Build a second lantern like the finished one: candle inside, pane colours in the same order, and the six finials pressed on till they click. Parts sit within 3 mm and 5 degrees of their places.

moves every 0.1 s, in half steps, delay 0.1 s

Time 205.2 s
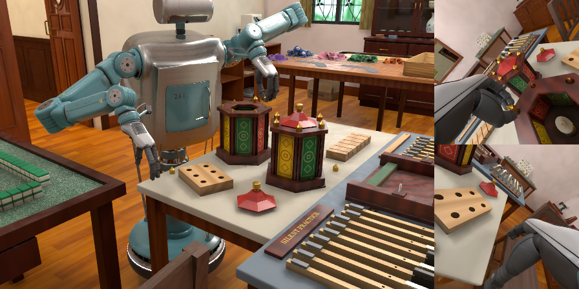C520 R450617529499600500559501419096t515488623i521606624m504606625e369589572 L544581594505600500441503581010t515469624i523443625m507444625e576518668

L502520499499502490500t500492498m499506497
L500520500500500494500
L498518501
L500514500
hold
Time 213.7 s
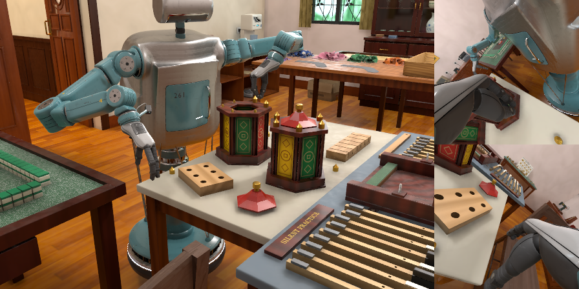C520 R450618529499600500559501419096t515488623i521606624m504606625e369588572 L539585635500600500586500551000t515460625i524449626m506450625e587542707

L429460428501514502500t500494498i499503499e501442386
L430472429499514502500t500497498i499502499e493450394
L438484436498514501500e487464402
L449498449498512501500t500498499e488480423
L461508463498508501500t500496499
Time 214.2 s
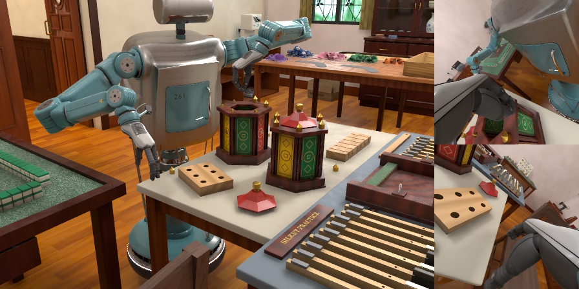C520 R450617529499600500559501419096t515488623i521606624m504606625e369589572 L522577617500600500592499539000t515459624i524450625m506450625e585531680

L477512477
L489510488500502500500
hold
hold
hold
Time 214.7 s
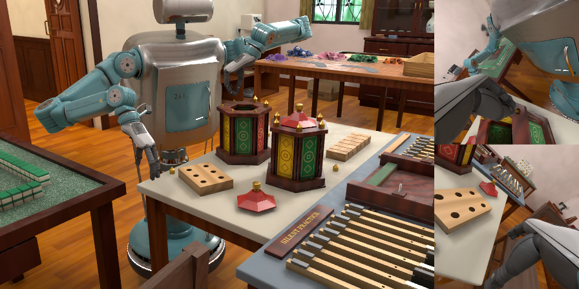C520 R450617529499600500559501419096t515488623i521606624m504606625e369589572 L517579613500600500593499537000t515459624i524450625m506450625e584531675

L500500500
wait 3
L505496505t500497499i500501499m500501499
L514492513t500504500i501494501m500494501
L528486528t500514501i502484502m501483501
L540484541t500519500i500480500m501480500
L552492555i500483499m500483499e514520577
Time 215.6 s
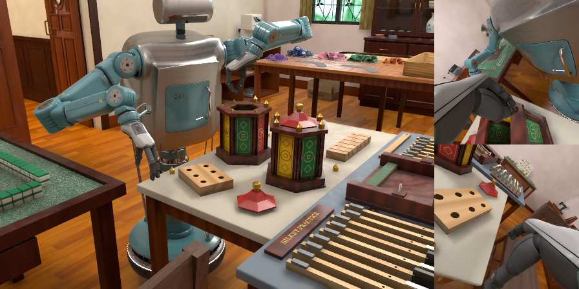C520 R450617529500600500559501419096t515488623i521606624m504606625e369589572 L521577616500600500593500537010t515466625i525441627m507440626e586533683

L560502565i499490499e511528588
L565518568t500504500m499496500e506534594
L565534566
L560548563
L557560560
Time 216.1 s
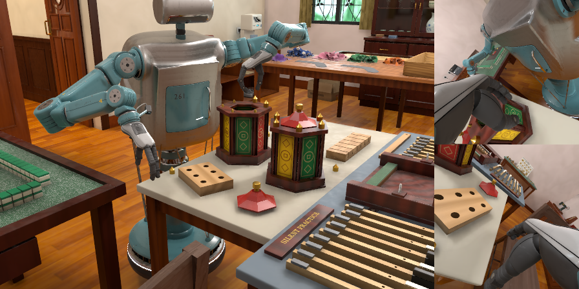C520 R450617529500600500559500419096t515488623i521606624m504606625e369589572 L537581633500600500593500537036t515479624i524428626m506427625e587543706

L553568554500502500500
L548574548
L540582541
L534588535
L526590528
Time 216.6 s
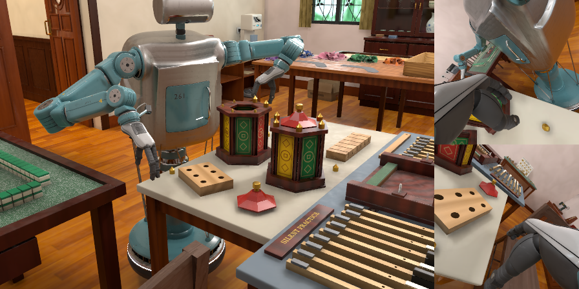C520 R450617529500600500559501419096t515488623i521606624m504606625e369589572 L549601646499600499593501536036t515479624i524428626m506427625e583554722

L520588520
L511580512
L506566507
L503544503
L502526501
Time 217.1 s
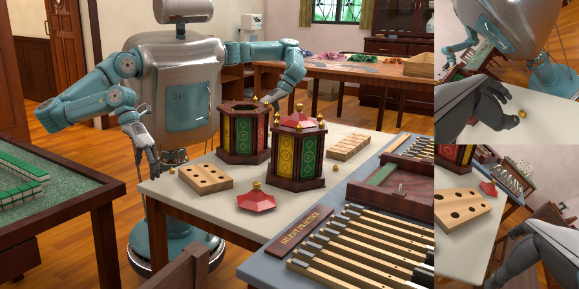C520 R450617529499600500559501419096t515488623i521606624m504606625e369589572 L553621650500600500593500536036t515479624i524428626m506427625e582557724

hold
L500504500
hold
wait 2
L498510501t500493500i500506500m500505500
L498522501
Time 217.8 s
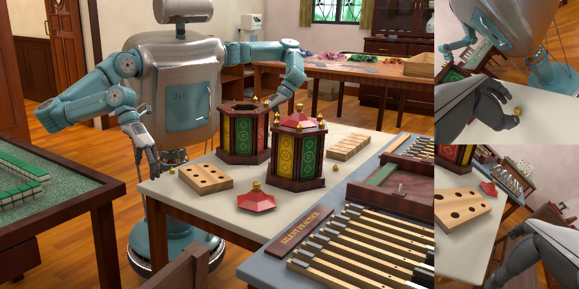C520 R450617529499600500559501419096t515488623i521606624m504606625e369589572 L553624650500600500593500536036t515479624i524428626m506427625e582558723

L498530501i500506500
L500528500t500495500i500506500m500505500
L500522500t500495500i500506500m500505500
L500514500i500506500
Lt500496500i500507500m500505500
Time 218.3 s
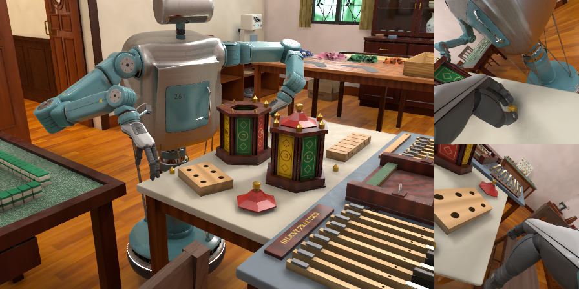C520 R450617529499600500559501419096t515488623i521606624m504606625e369589572 L553630650500600500593500536018t515469625i524437626m506436625e583559722

L500502500t500495500i500506500m500505500
Lt500495500i500507500m500505500
Lt500499500i499503499m500501500
Lt500495498i499504498m500501499
Lt501491497i498504498m500503498
